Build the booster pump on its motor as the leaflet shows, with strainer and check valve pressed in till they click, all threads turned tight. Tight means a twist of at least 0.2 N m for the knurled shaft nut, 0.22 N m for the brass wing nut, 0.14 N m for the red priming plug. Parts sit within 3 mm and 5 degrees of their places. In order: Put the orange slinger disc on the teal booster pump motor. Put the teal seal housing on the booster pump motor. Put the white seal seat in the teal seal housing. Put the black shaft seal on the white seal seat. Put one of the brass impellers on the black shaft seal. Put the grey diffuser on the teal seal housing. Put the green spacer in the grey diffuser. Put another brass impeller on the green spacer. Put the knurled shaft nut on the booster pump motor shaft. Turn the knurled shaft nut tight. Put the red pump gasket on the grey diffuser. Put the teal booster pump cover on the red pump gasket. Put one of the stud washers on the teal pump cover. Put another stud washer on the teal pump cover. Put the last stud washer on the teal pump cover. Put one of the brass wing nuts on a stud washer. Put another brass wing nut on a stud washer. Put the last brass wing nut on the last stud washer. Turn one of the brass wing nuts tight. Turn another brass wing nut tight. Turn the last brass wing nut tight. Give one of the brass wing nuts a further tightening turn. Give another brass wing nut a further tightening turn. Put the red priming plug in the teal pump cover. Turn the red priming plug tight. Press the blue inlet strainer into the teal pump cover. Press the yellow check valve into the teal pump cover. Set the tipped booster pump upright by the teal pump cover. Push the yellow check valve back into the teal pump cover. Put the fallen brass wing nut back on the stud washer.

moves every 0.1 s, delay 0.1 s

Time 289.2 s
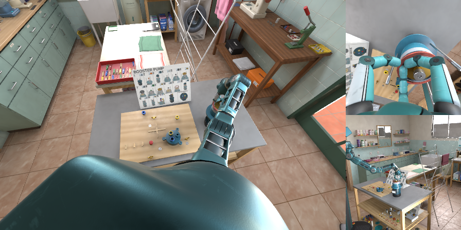C557 R570661379498600507509507401008t500485636i510506635m490506635e540614300 E534557

hold
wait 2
Ri499499499m501499499
Rt500500499i502501500m497502500
Rt500496500i506504501m493504501
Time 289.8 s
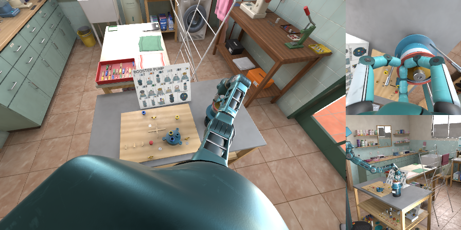C557 R570662379498600507508507401008t500485636i510506635m491505635e540614300 E534557

Rt500495500i508504502m492505502
hold
hold
hold
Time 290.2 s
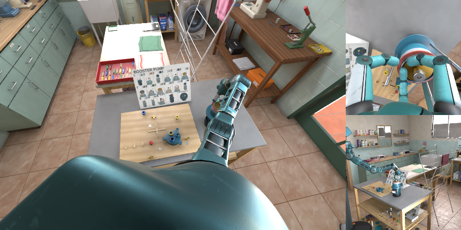C557 R570662379498600507508507401022t500480636i516509636m484509636e540614300 E534557

hold
R499496500
R500490500
R500483500
R500478500
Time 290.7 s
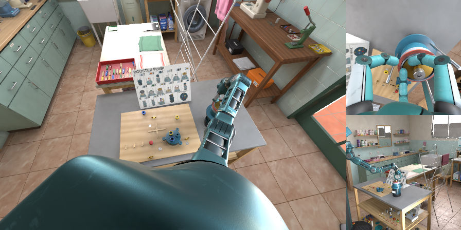C557 R570660379498600507508507401024t500480636i517510637m483510636e540614300 E534557

R500478500
R500481500
R500487500
hold
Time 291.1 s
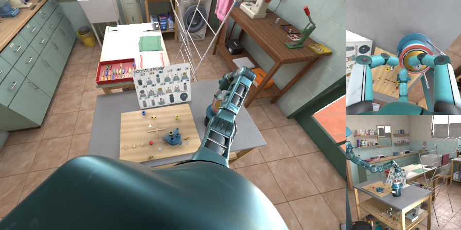C557 R570652379498600507509508401024t500480636i517510637m483510636e540612301 E534557

R500499500
hold
hold
R500492500
R500484500
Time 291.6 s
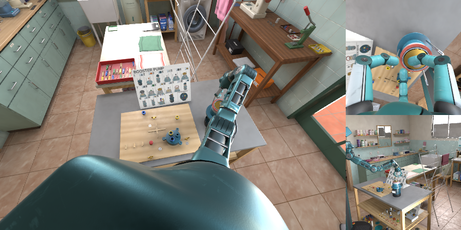C557 R570650379498600507508507401024t500480636i517510637m483510636e541611302 E534557

R500481500
R500484499
R500490500
hold
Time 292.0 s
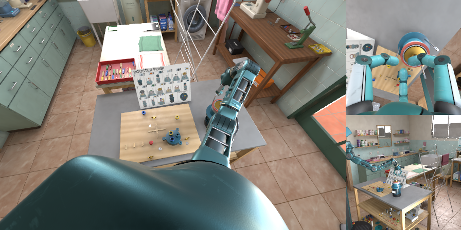C557 R570643379498600507509508401024t500480636i517510637m483510636e541609303 E534557

hold
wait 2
Rt500498502i502501502m498501502
Rt500484512i514508512m486508512
Rt500463518i534520518m466520518
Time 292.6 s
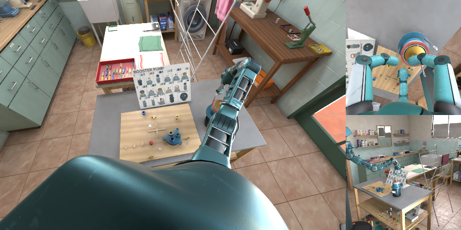C557 R570642379498600507508507401024t500479637i518510637m482510637e541609303 E534557

Rt500445514i548528514m452528514
Rt500453505i543525504m457525504
Rt500470498m474515498
hold
